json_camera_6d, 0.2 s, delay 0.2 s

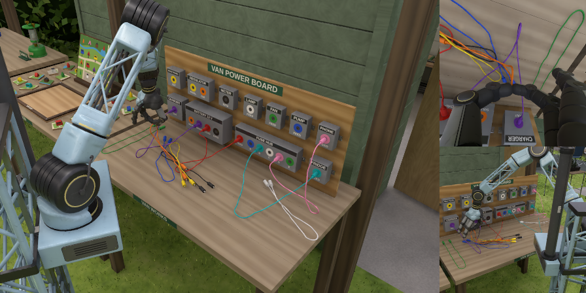R -300 -108 1711, 0 74 67, -86 -34 37, 0, tips 0 -11 158, 30 88 179, 0 7 161, -30 89 178. Base. Camera 985, 1 -84 -54
{"arm": {"position": [-0.300, -0.108, 1.711], "rotation": [-0.505, 0.579, -0.641, -0.863, -0.341, 0.372], "gripper": 0.000, "thumb": [0.000, -0.011, 0.158], "index": [0.030, 0.088, 0.179], "middle": [0.000, 0.007, 0.161], "ring": [-0.030, 0.089, 0.178]}, "base": [0.000, 0.000, 0.000]}

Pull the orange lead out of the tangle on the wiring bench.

{"arm": {"position": [-0.260, -0.138, 1.626], "rotation": [-0.506, 0.577, -0.642, -0.863, -0.343, 0.372], "gripper": 0.000, "thumb": [0.000, 0.006, 0.147], "index": [0.030, 0.093, 0.177], "middle": [0.000, -0.021, 0.140], "ring": [-0.030, 0.093, 0.177]}, "base": [0.000, 0.000, 0.000]}
